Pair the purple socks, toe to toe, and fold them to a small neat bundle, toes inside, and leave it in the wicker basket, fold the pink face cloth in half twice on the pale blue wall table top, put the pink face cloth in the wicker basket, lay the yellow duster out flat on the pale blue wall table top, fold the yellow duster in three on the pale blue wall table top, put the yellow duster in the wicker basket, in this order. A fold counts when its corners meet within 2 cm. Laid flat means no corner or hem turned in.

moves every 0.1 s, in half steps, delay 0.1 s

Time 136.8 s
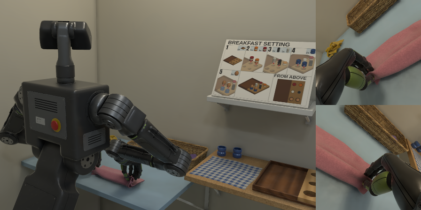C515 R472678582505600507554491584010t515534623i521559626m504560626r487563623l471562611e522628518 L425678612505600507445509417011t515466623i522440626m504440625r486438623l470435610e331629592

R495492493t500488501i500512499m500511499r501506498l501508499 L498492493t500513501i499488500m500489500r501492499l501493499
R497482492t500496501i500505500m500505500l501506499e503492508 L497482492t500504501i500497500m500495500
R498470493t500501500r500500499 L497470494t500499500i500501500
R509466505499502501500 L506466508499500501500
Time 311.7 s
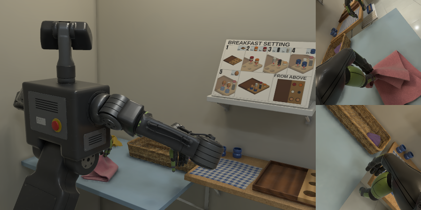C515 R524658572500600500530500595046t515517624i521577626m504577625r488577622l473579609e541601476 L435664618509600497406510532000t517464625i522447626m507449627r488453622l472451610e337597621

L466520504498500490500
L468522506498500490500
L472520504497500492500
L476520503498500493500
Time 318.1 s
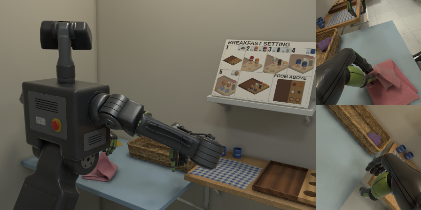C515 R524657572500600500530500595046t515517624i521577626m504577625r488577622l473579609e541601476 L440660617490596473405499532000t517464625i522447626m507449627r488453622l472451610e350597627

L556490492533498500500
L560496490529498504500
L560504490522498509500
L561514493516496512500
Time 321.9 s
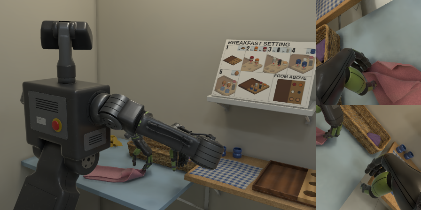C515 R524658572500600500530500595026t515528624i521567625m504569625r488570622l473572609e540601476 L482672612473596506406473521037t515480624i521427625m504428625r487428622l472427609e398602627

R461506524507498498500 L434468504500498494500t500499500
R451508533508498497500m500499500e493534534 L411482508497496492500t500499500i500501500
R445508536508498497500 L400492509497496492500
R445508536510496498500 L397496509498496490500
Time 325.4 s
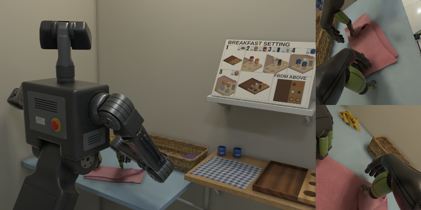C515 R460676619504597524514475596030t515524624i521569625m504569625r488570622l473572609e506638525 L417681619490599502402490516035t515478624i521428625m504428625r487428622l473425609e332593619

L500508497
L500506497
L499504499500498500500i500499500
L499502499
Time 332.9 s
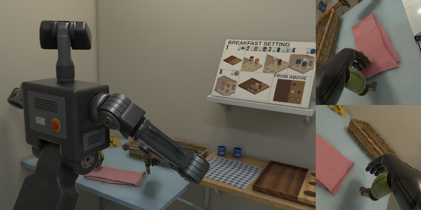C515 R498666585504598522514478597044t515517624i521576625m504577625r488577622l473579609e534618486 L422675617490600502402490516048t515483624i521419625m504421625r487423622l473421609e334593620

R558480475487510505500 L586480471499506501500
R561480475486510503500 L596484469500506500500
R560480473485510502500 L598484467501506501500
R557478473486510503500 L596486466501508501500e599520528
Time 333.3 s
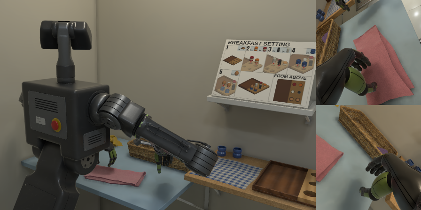C515 R510662580502599513521487597045t515517624i521576625m504577625r488577622l473579609e538610483 L439672611490599502403489520046t515483624i521423625m504423625r487423622l473421609e346598625

R554482473487508502500 L596490466500506500500
R548486477489506501500 L593496463500506500500
R541486478492506500500 L593502460500506500500
R536490479493506502500 L592510459501504501500
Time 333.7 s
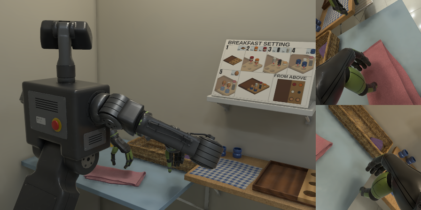C515 R521659574501600503527496596045t515517624i521576625m504577625r488577622l473579609e541602478 L461671603489599503404488525046t515483624i521423625m504423625r487423622l473421609e368603629

R532492480496504502500 L587516458501504501500
R525494485497504500500 L575524463
R518494486 L557530473500502500500e566518481
R508496491 L529534486
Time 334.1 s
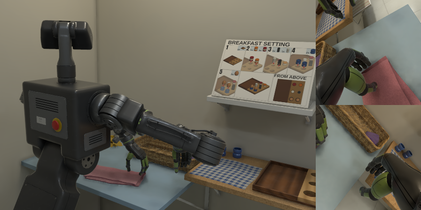C515 R528658569500600500530500595045t515517624i521576625m504577625r488577622l473579609e541596473 L480676593487599503405486527046t515483624i521423625m504423625r487423622l473421609e393610625

L507530495
R496498502 L496518499
L494506500501500499500
hold
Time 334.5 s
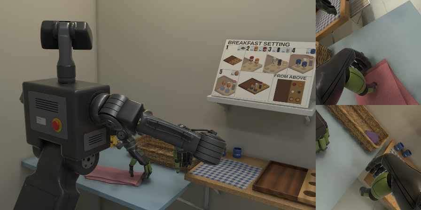C515 R529658569500600500530500595045t515517624i521576625m504577625r488577622l473579609e541596473 L481681593487599503405487528046t515483624i521423625m504423625r487423622l473421609e394612623

L499498499
hold
hold
R496496499 L496498502
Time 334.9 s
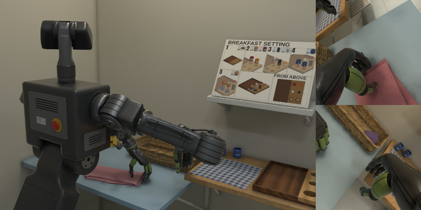C515 R529658569500600500530500595045t515517624i521576625m504577625r488577622l473579609e541596473 L481681593487599504405487527046t515483624i521423625m504423625r487423622l473421609e394612623

hold
hold
R497498500 L496496499
hold
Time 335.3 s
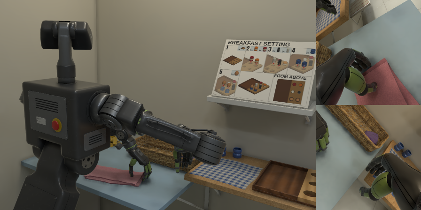C515 R529658569500600500530500595045t515517624i521576625m504577625r488577622l473579609e541596473 L481681593487599504405487527046t515483624i521423625m504423625r487423622l473421609e394612624

L497498500
L500502503
L502508507
L503512508500500497500
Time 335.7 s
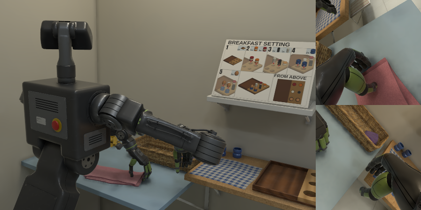C515 R529658569500600500530500595045t515517624i521576625m504577625r488577622l473579609e541596473 L481681593487599504405487527046t515483624i521423625m504423625r487423622l473421609e394612623

L502510507
L500508503
L499506501
L496506502
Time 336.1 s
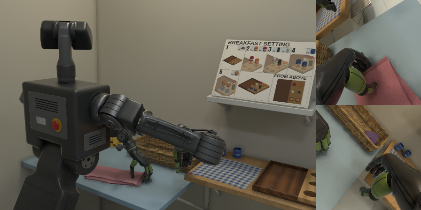C515 R528658569500600500530500595045t515517624i521576625m504577625r488577622l473579609e541596473 L482683595489599503405488528045t515484624i521425625m504423625r487423622l473421609e394613623

R497498500
hold
L494506500i500498501
Li500497501
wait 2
Li500496500
Lt500499500
hold
Li499496501
Lt500495500i500503500m500504500r500505500l500506500
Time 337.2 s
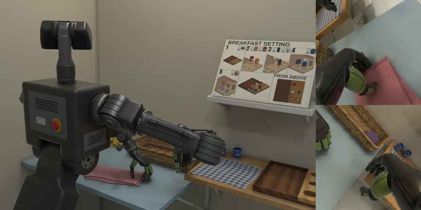C515 R528658569500600500530500595045t515517624i521576625m504577625r488577622l473579609e541596473 L482683595489599503405489528045t515483624i521424625m504423625r487423622l473421609e394613623

Li500504500
Lm500505500r500505500l500506500
L494506500t500496500i500504500m500504500r500506500l500505500
Lt500496500i500504500m500504500l500505500
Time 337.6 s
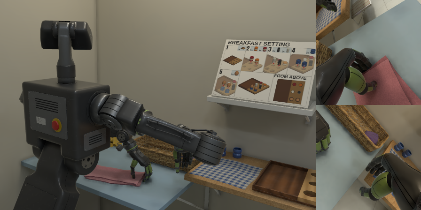C515 R529658569500600500530500595045t515517624i521576625m504577625r488577622l473579609e541596473 L483683595489599503405489528037t515480624i521427625m504428625r487429622l472428609e394613623

Lt500496500i500499500m500504500r500506500l500505500
Lt500495500m500504500r500506500l500505500
Lt500495500m500504500r500506500l500505500
Lt500495500m500504501r500506500l500505500
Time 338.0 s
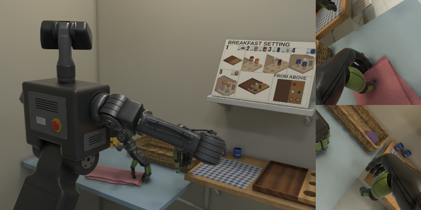C515 R528657569500600500530500595045t515517624i521576625m504577625r488577622l473579609e541596473 L482683595489599503405489528032t515477625i521427625m504432625r487436622l472433609e394613623

Lt500494500m500505500r500506500l500505500
L496506499t500494500m500505500r500506500l500505500
Lt500493500m500506500r500506500l500505500
Lt500493500m500505500r500506500l500505500
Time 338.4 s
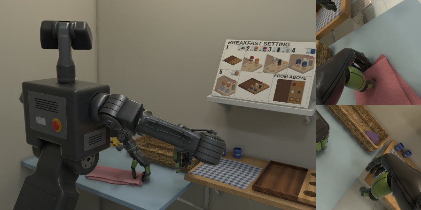C515 R528658569500600500530500595045t515517624i521576625m504577625r488577622l473579609e541596473 L482683595489599503405488528026t515473625i521427625m504438625r487443622l472440609e394613623

Lt500492500m500506500r500506500l500505500
Lt500494499m500506500r500506499l500505500
L496504499t500497499m500506500r500506499l500505500
Lm500507499l501505500
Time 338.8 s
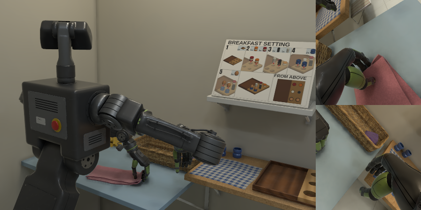C515 R528658569500600500530500595045t515517624i521576625m504577625r488577622l473579609e541596473 L482683595489599504405488528019t515469625i521427625m504445626r487451622l472447609e394613623

Lm500507499l501504500
Lm500507499
Lt501490497i499502500m500502498r500490500l500495500
Lt502476492i499509498m500505496l500491500
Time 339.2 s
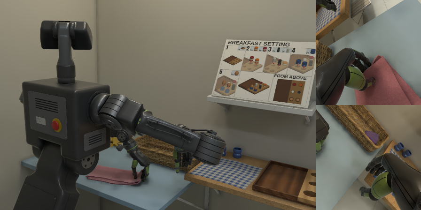C515 R528658569500600500530500595045t515517624i521576625m504577625r488577622l473579609e541596473 L482683595489599504405488528016t515469625i521427625m504450626r487451621l473450609e394613623

Lt504465486i499516497m501508495
Lt504466484i500516496m501511494
Lm501512494r501500500l500499500
Lt503471485i500511497m501514494r500502500l500501500
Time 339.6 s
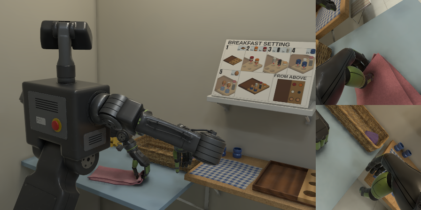C515 R528657569500600500530500595045t515517624i521576625m504577625r488577622l473579609e541596473 L482683595489599504405488528002t516458623i521436624m504447626r487443621l473442609e394613623

hold
Li499510497l500502500
Lt502471485m500515493r500501500
Lr500501500
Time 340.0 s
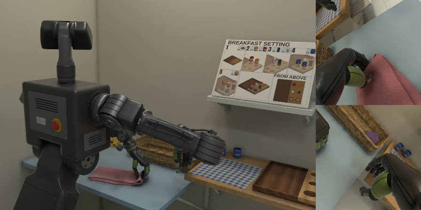C515 R528658569500600500530500595045t515517624i521576625m504577625r488577622l473579609e541596473 L482683595489599504405488528001t518457623i521437624m506447627r487445621l472444609e394613623

Li499511497
Lm499516492r500501500l500501500
hold
Lt502470484i500511496r500501500
hold
L491498498i499511496
L484478499497500497500
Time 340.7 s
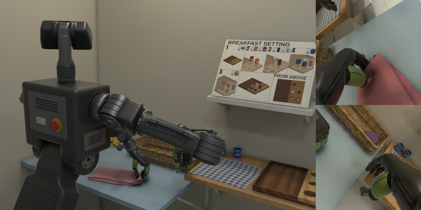C515 R528658569500600500530500595045t515517624i521576625m504577625r488577622l473579609e541596473 L482683595489599504405488527000t519457623i522438624m507447627r487447621l472445609e394613623

L476458503497500494500
L469444507497500492500m498517492
R496496499500500500500 L457440512497500489500
L441440517497500486500
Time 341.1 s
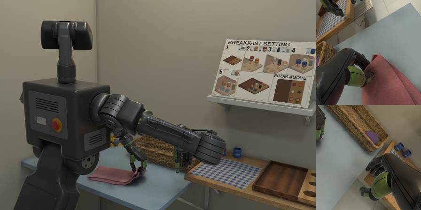C515 R528658569500600500530500595045t515517624i521576625m504577625r488577622l473579609e541596473 L478675596493600502404492528000t518456623i521438624m506446628r487447621l472445609e387610626

L427446520495500482500i500512496r500501500l500501500
L413460524493500480500
L409480525493500480500
L412500525493500478500e389472480
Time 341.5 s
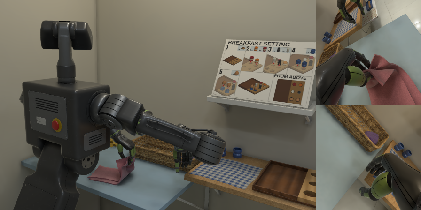C515 R528657569500600500530500595045t515517624i521576625m504577625r488577622l473579609e541596473 L464664601506600499404506528000t519454622i521436624m503449627r487448621l472446609e365605628

L422516523495498479500
L436526520495498485500
L452528514497500489500
L465526512498500490500
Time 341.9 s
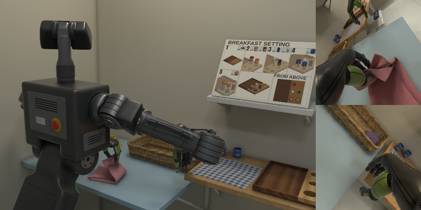C515 R528657569500600500530500595045t515517624i521576625m504577625r488577622l473579609e541596473 L446668606521598494406522527000t519453622i521435624m503451627r487448621l472446609e342599623

L476518508
L487508505i499515495
L496500499500500500500
Lt500476486
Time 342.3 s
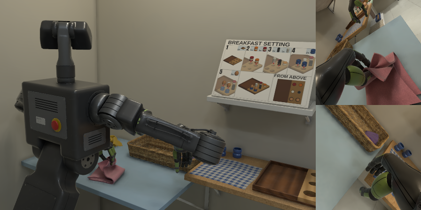C515 R528657569500600500530500595045t515517624i521576625m504577625r488577622l473579609e541596473 L442671608525597493407526527000t520451621i522434625m504455625r487448621l472446609e339600621

hold
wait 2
L500500497
hold
L500498497
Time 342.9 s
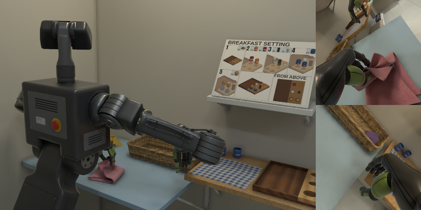C515 R528657569500600500530500595045t515517624i521576625m504577625r488577622l473579609e541596473 L442671608525597493407526527000t520451621i522434625m504455624r487448621l472446609e339600621

hold
hold
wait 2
L493504507500502500500
L489512515501506499500
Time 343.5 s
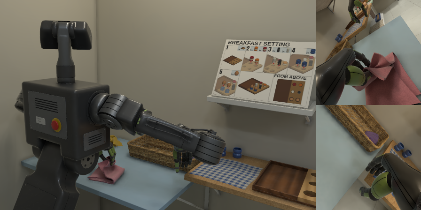C515 R528657569500600500530500595045t515517624i521576625m504577625r488577622l473579609e541596473 L442671608525597493407526527000t520451621i522434625m504455624r487448621l472446609e339600621

L486516512500506497500
L488518508
L487518505500502497500e497508494
L489516503
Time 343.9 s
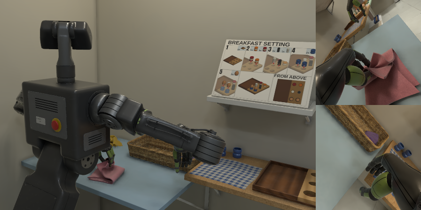C515 R528657569500600500530500595045t515517624i521576625m504577625r488577622l473579609e541596473 L440675610526596491409527530000t520451621i522434625m504455624r487448621l472446609e338602620

L492508500
L496502499
hold
hold
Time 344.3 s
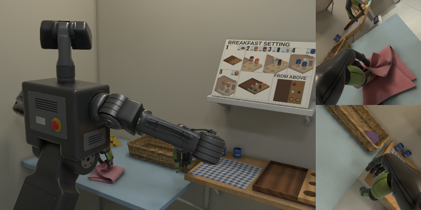C515 R528657569500600500530500595045t515517624i521576625m504577625r488577622l473579609e541596473 L439677611526596491409528531000t520451621i522434625m504456624r487448621l472446609e338603619

hold
hold
L500498500
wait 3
L497498500t499481489i499513496m501503497r500497501l500498501
L494496500t497502499i499502499m500489501r500487502l498487502
L493496502t496528503i499489501m499472502r500476501l499476501
L494496500t495534504i500485501m500469502r500474499l501475499
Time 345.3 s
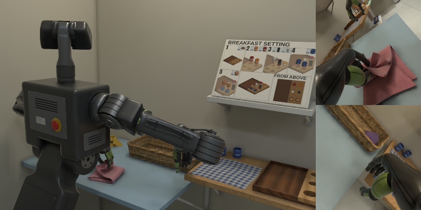C515 R528657569500600500530500595045t515517624i521576625m504577625r488577622l473579609e541596473 L438677611526596491409528531000t520451621i521432625m504451624r487440623l471438611e337603619

L494496500t495539502i500485500m501475500
L493496499t498519500i500493500m501485499l501492498
L492494500t500506500i500499500m500493500
L489490501m500496500
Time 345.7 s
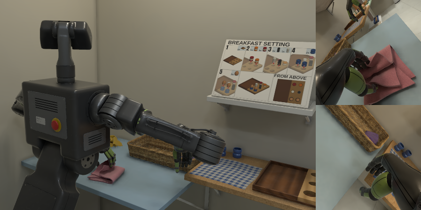C515 R528657569500600500530500595045t515517624i521576625m504577625r488577622l473579609e541596473 L437676611527596491409528531055t515489624i521417625m504421625r487418622l472417609e337602618

L482480502i500502500
L473470505t500499500m500498500
L466466504502500504500i500502500
L463468499502502507500
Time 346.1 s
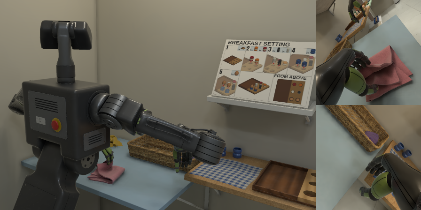C515 R528657569500600500530500595045t515517624i521576625m504577625r488577622l473579609e541596473 L433672613526596491409527531056t515488625i521418625m504418625r487418622l472416609e331597617

L466474496503502508500
L473480494503500508500
L486490495
L494496497500500503500
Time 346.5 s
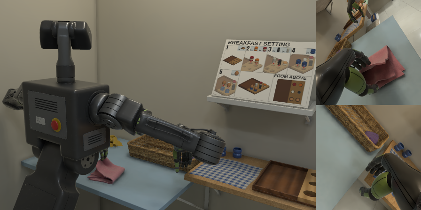C515 R528657569500600500530500595045t515517624i521576625m504577625r488577622l473579609e541596473 L426667613521598493408522532055t515488625i521419626m504417625r487418622l472416609e327593615

hold
hold
hold
Li500492500m500507500
Li500490500m500509501
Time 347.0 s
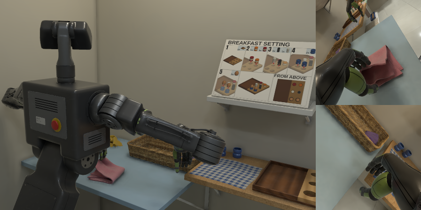C515 R528657569500600500530500595045t515517624i521576625m504577625r488577622l473579609e541596473 L425667613519598493407520532055t515488625i521419626m504417625r487418622l472416609e327592615

Li500490500m500509501
Li500493500m500510500
Li500495500
Li500495500
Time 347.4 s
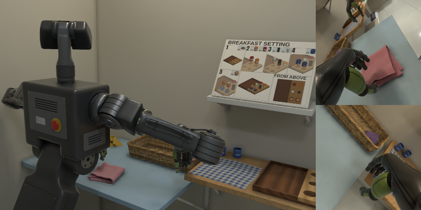C515 R528657569500600500530500595045t515517624i521576625m504577625r488577622l473579609e541596473 L425667613519598493407520532055t515488625i521407626m504428626r487418622l472416609e327592615

Li500496500
hold
hold
L506510505495502487500t500495500i500511500m500491500r500505500l500505500
L512520511492502476500
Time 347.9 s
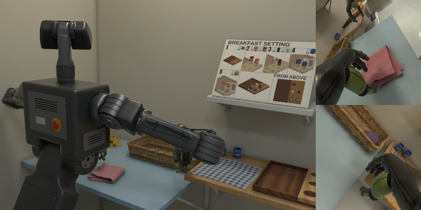C515 R528657569500600500530500595045t515517624i521576625m504577625r488577622l473579609e541596473 L425667613519598493407520532056t515488625i521402626m504433626r487418622l472416609e327592615

L516528515492502471500i500510500
L516530515491502468500i500510500
L512530511495502476500i500510500
L506528505498500487500i500500499
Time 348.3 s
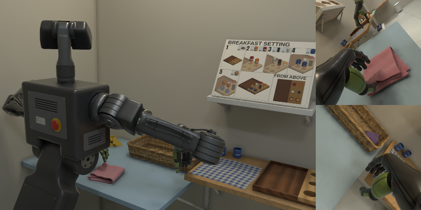C515 R528657569500600500530500595045t515517624i521576625m504577625r488577622l473579609e541596473 L430673615539591485415542531049t515483625i521415626m504424626r487422622l472421609e329602612

L503526500t500493499i500498499m500501499
L500524497t500499500i500504500m500500499
L499514499500500500500t500497500i500506500m500501500
Lt500503500m500499500
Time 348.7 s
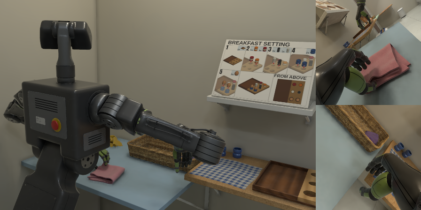C515 R528657569500600500530500595045t515517624i521576625m504577625r488577622l473579609e541596473 L431679615544588484417547530043t515480624i521421625m504424625r487423622l472421609e331609610

hold
Lm500499500
hold
L506500500
L511500499
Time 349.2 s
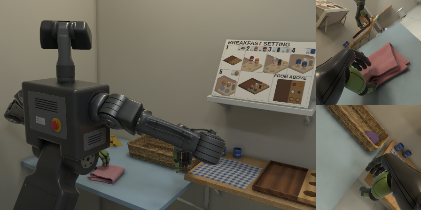C515 R528657569500600500530500595045t515517624i521576625m504577625r488577622l473579609e541596473 L431679616544588484417547530044t515482624i521423625m504424625r487423622l472421609e331609610

L513500498
L513498498
L513496495
L511494494
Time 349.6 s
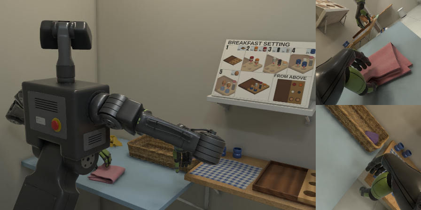C515 R528657569500600500530500595045t515517624i521576625m504577625r488577622l473579609e541596473 L434679616544588484417547530044t515483624i521423625m504423625r487423622l472421609e333610611

L507496495
hold
hold
hold
L500498497505500507500t500495500i500505500m500504500r500505500l500507500
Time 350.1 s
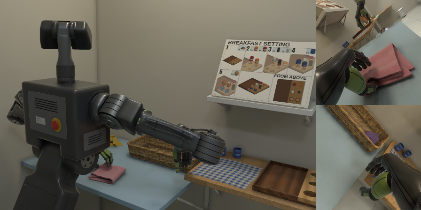C515 R528657569500600500530500595045t515517624i521576625m504577625r488577622l473579609e541596473 L435679615544588484417547530044t515483624i521423625m504423625r487423622l472421609e333611612

L503498497505500513500
L503498497505500513500m500504500r500505500l501506500
L503500497503500511500t500496500i500504500m500504500r500505500l501506500
Li500504500m500504500r500505500l500505500
